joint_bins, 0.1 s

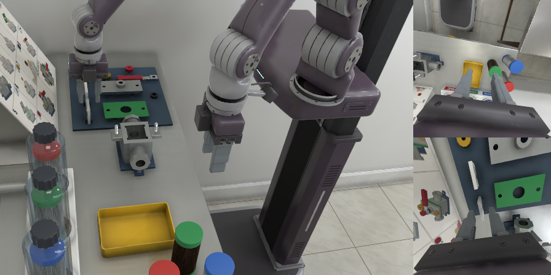R joints -12 61 10 66 0 42 -78, 560 -78 937, 1 0 -100, -100 -1 -1, 32. L joints 31 19 4 119 0 39 -31, 355 362 1114, 0 0 -100, 0 100 0, 43. Torso joints 822. Base. Camera 607 945 1698, -28 -71 -65, -96 25 14

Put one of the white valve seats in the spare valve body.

128 131 128 126 128 128 128 87 128 128 128 128 128 128 128 116 128 128 128 128
